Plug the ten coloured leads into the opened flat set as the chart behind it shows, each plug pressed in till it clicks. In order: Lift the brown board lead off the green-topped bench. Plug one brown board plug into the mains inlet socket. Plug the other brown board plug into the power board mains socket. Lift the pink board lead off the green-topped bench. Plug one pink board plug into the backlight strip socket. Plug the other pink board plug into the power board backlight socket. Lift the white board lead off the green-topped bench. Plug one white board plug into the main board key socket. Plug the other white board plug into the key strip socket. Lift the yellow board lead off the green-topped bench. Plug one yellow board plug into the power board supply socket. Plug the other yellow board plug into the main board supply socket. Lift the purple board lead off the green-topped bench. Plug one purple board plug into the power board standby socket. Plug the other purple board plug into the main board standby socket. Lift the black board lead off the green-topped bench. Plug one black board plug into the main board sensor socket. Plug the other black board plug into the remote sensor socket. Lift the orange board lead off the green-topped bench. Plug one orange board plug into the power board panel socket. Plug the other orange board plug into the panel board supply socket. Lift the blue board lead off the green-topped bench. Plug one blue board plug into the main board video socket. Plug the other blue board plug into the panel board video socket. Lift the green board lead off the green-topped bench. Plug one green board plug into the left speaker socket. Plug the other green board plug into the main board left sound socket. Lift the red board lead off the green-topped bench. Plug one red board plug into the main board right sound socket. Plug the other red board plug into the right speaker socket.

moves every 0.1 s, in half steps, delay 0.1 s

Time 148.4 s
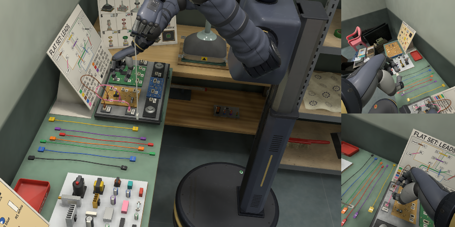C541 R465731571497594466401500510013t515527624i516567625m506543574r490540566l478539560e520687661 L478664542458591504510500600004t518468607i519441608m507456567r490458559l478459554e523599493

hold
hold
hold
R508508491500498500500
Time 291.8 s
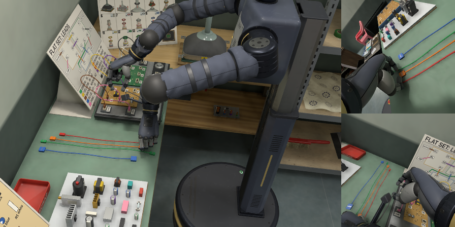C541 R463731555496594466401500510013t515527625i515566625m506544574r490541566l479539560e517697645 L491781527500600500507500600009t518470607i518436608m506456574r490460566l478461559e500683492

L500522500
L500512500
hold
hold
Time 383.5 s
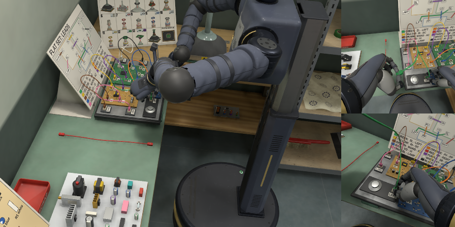C541 R495766591492594466401497514000t515537624i516554625m506545563r490543556l478542551e545701679 L489734553519584550595471512001t518466606i518443607m507455562r490457556l478458551e511653459

R501518501
R501512501
R501506501
hold
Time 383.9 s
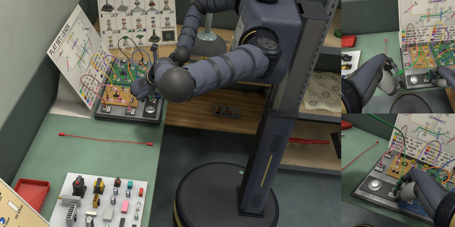C541 R495767591492594466401497514000t515537624i516554625m506545563r490543556l478542551e546701679 L489734553519584550595471512001t518466606i518443607m507455562r490457556l478458551e511653459

hold
hold
hold
hold
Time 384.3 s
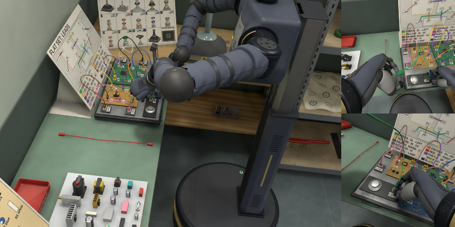C541 R495767591492594467401497514000t515537624i516554625m506545563r490543556l478542551e546701679 L489734553519584550595471512001t518466606i518443607m507455562r490457556l478458551e511653459

hold
Rt501513495i502488494m500500502r500499502l500499501
Rt500501499i500501499m500497505r500498506l501498505
Rt500493500i499510500m500499509l501499505
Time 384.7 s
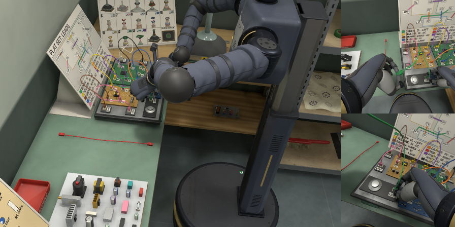C541 R495767591492594467401497514000t515536623i516555624m506544565r490541559l478541552e546701679 L489734553519584550595471512001t518466606i518443607m507455562r490457556l478458551e511653459

Rt500491501i499512501r500499507l501498507
Rt500492501i499511501m500500504
Rt500497501i499504501m500500502r500499503
Rm500500502r500500501l500500502
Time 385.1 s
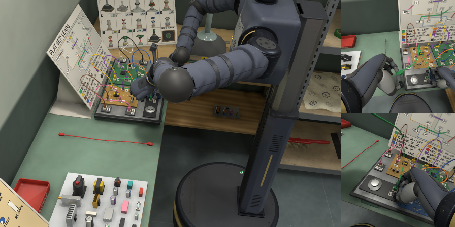C541 R496768591493594467401497514012t515528625i515567626m507543573r490540566l479539559e546701678 L489734553519584550595471512001t518466606i518443607m507455562r490457556l478458551e511653459

R500498500i500499500
R500488506
R501476513499502499500 L500500500500498500500
R503460521496506493500e503468521 L503498503498494504500
R507444529492514483500l500500499e503456527 L504496504497488508500
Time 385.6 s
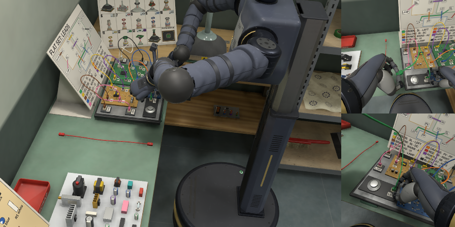C541 R496764593493594466401498515012t515528625i515566626m507544574r490540566l479539560e546698681 L489734553518584550595471513001t518466606i518443607m507455562r490457556l478458551e511653459

R510430532486524472500e503448530 L507494507496478514500
R513426529482532465500 L508494512496470517500
R509424516481536461500 L509492516496466522500
R506428500481536458500 L509490516494464524500
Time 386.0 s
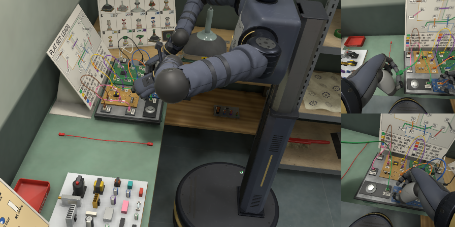C541 R498749599505590456408521533012t515528625i515566626m507544574r490540566l478539560e547688687 L489733555500587550593482531001t518466606i518443607m507455562r490457556l478458551e506658466

R497434476480536456500 L508490515496468520500
R491440454478536458500 L507494510496476514500
R485444435480536459500e436490455 L503498506498486510500
R484448425481534458500 L501500501500492506500
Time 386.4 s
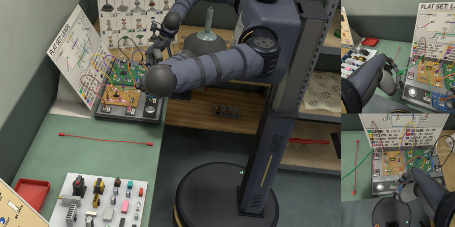C541 R498735592517578440432554549012t515528625i515566626m507544574r490540566l478539560e537685681 L490731557478587545586496550001t518466606i519443607m507455562r490457556l478458551e501663477

R485450420482534459500
R486458419482534462500
R486478419485526471500
R486500421490518480500
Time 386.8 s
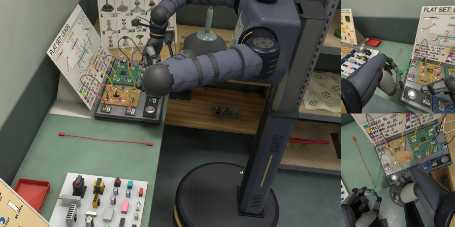C541 R495724574521563425464576554012t515528625i515566626m507544574r490540566l478539560e524686667 L490731557476586544585497552001t518466606i519443607m507455562r490457556l478458551e501664478

R481510437493510490500
R474512456
R480508478
R489504491
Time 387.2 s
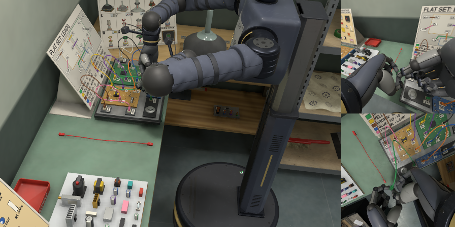C541 R490726561520559422473580553012t515528625i515566626m507544574r490540566l478539560e519689658 L490731557476586544585497552001t518466606i519443607m507455562r490457556l478458551e501664478

hold
hold
hold
R499502499492502494500t500505500i500495500
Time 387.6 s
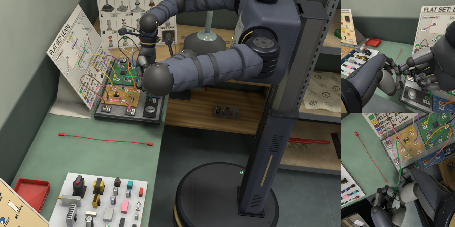C541 R489726561520559422472580553012t515528625i515566626m507544574r490540566l478539560e519689657 L490731557476586544585497552001t518466606i519443607m507455562r490457556l478458551e501664478

R497506497484504488500t500506500
R497506500488502489500t500506500i500494500
Rt500506500i501494500
Rt500505500i501494500
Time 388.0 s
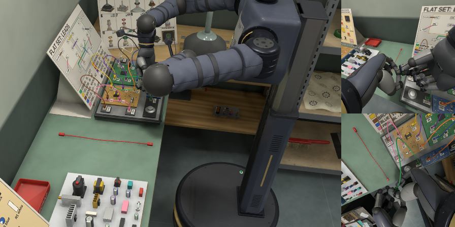C541 R489727560522551417478586547003t515534625i515560626m507544574r490540566l478539560e521691658 L490731557476586544585497552001t518466606i519443607m507455562r490457556l478458551e501664478

Ri501494500
Rt500500499i501494499
Rt500506498
Rt501511496i501492496m500500497r500500498l501501498
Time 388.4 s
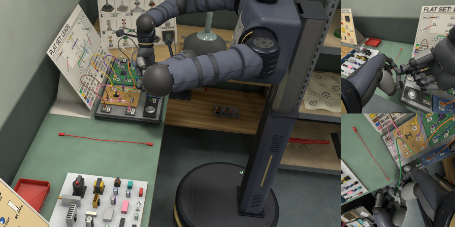C541 R489727560522551417478586547000t515535625i516555626m506544574r490540566l478539560e521691659 L490731557476586544585497552001t518466606i519443607m507455562r490457556l478458551e501664478

Rt501516495i501489495r500500497
Rm500500497r500500497l501500497
Rt501513496i502489496m500500497r500500497l500500498 Lt499496498i501505497
R500500500m500500497r500500497l500500498 Lt500499499i501502499
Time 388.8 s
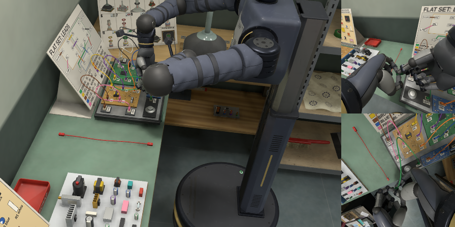C541 R489727560522551417478586547000t515537624i516555625m507544571r490540563l479539557e521692658 L490731557476586544585497552001t517466606i519443607m507455562r490457556l478458551e501664478

Rm500500497r500500497l500500498 Lt500501500i500499500
Lt500502500i499498500
Rm500500497r500501497l501501498 Lt500504501i499497500
Lt500504500i499496500
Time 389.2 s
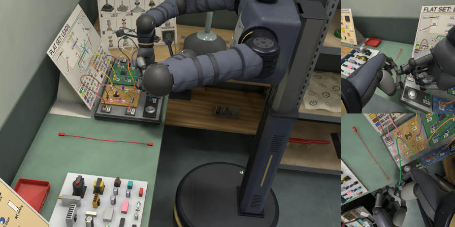C541 R489727560522551417478586547000t515537624i516555625m507544568r490540560l479540554e521692658 L490731557476586544585497552004t517468607i518441608m507455562r490457556l478458551e501664478

Rm500500497r500501498l500501498 Lt500506501i499492500m500501505r500502503l501502502
Lt500504500m500501506r500502506l500501503
Rm500501498r500501498l500501498 Lt500502499m500500506r500501504l501502505
Lt500500499m500500506r500500502l500501503
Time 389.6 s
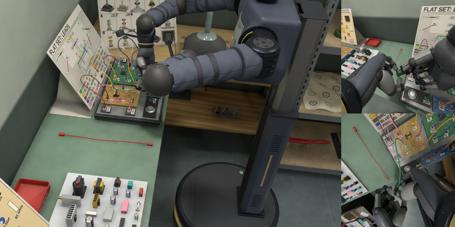C541 R489727560522551417478586547000t515537624i516555625m507544564r490541557l479541552e521692658 L490731557476586544585497552014t517474607i517434608m507456567r490459560l478459553e501664478

Lm500500506r500500502l501502503
R498498504m500500499r499501499 Ll501501503
R495494512 L501498499r500500502
R491492532503496506500 L506496492r500500502
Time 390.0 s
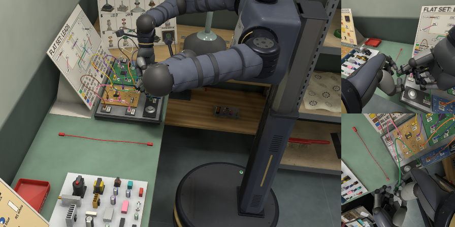C541 R489727561522551417478586547000t515537624i516555625m507545563r490542556l479542551e521691659 L490731557476586544585497552014t517474606i517433608m507456574r490459563l479461558e501664478

R491494553505490512500 L508494488499502499500r500500502l500500501
R494502583512480522500e528474558 L501496507500506497500r500500502l500500501
R500510608517472531500e544468576 L488500535502512493500
R506514621519468534500 L474504561502518490500r500501501
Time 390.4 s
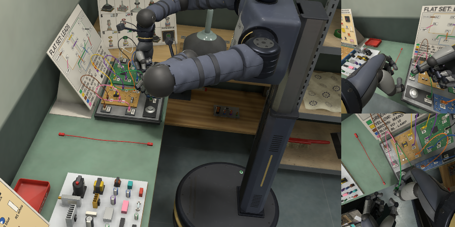C541 R487727575524559423463579549000t515537624i516555625m507545563r490542556l478542551e528686671 L491730557479587545587495550014t517474606i517433608m507456574r490459565l479461559e501662477

R506516624521466535500 L466504573502520487500
R506518621521466535500 L465506577504520486500
R506518618521468535500 L463506576504520486500
R508516617521468535500 L463506576505522488500e488490543
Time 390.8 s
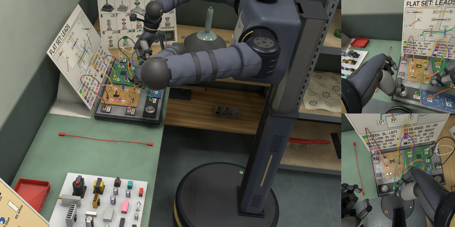C541 R488731603523576440433558546000t515537624i516555625m507545563r490542556l478542551e544681688 L484732574494587549592486536014t517474606i517433608m507456574r490460566l479461559e498661486

R506516615521466535500e593466559 L463506576503522489500
R503524608519466536500 L465506577502520487500
R495532593519466536500 L465506575503520489500
R485546567522466537500 L473508559505516490500
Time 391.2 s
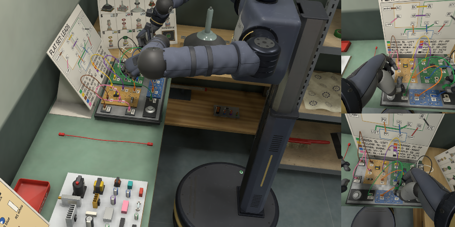C541 R489736627514589457410530533000t515537624i516555625m507545563r490542556l478542551e563675698 L477733591511586550595476521014t517474606i517433608m507456574r490460566l479461559e496660497

R472558541522466537500 L479504540503512492500
R465576518518470532500 L486502523
R464588505513476526500 L492502512501504499500
R479580500508488515500 L498502504500502500500
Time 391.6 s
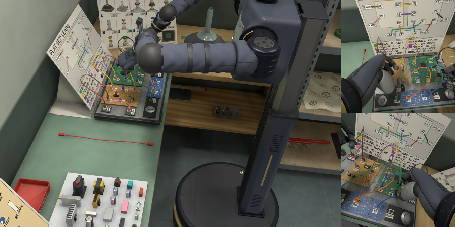C541 R482751636499596472401503512000t515537624i516555625m507545563r490542556l478542551e565681697 L473734599519584551595471513014t517474606i517433608m507456574r490460566l479461559e495661502

R493560498503496506500
R499536499500500503500 L501500501
R500518500
R499506499 L500500497
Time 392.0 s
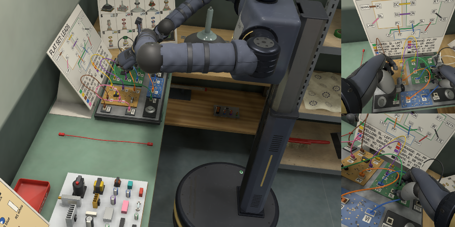C541 R480762637496597474400498508000t514537624i516555625m507545563r490542556l478542551e564685695 L473734599519584550595471512014t517474606i517433608m507456574r490460566l479461559e495661502

hold
hold
hold
hold
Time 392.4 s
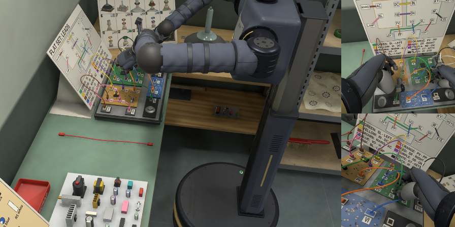C541 R480762636496597474400498508000t514537624i516555625m507545563r490542556l478542551e564686695 L473734599519584550595471512014t517474606i517433608m507456574r490460566l479461559e495661502

hold
hold
hold
L503500500
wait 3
R500506497497510503500
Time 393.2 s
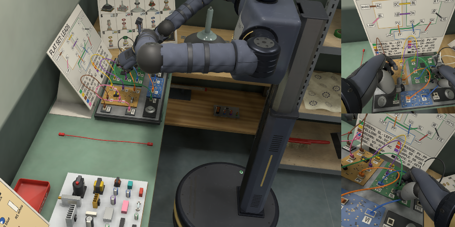C541 R480762636496597474400498508000t514537624i516555625m507545563r490542556l478542551e564686695 L473734599519584550595471512014t517474606i517433608m507456574r490460566l479461559e495661502

R500514497494518505500e504516496
R501514499496512504500 L500498500
R500510500
R501510499
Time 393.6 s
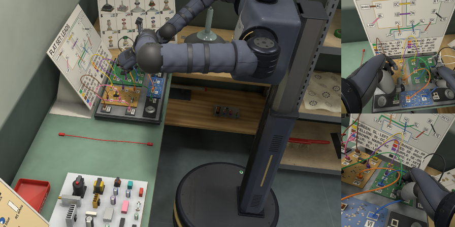C541 R480765636491596472401496517000t514537624i516555625m507545563r490542556l478542551e564688694 L473734599519584550595471512014t517474606i517433608m507456574r490460566l479461559e495661502

R503510500
R501508501
R500506500
R500506500
